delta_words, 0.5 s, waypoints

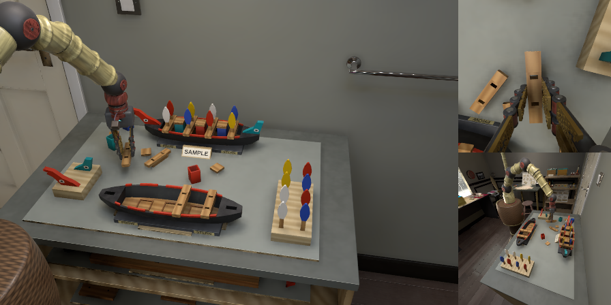R -386 889 1223, -1 100 0, -100 -1 -10, 25. Base. Camera 966, -1 59 81, 100 1 0

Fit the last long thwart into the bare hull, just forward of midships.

R left 1 up 16 tipaway 0 close 9 B500500500
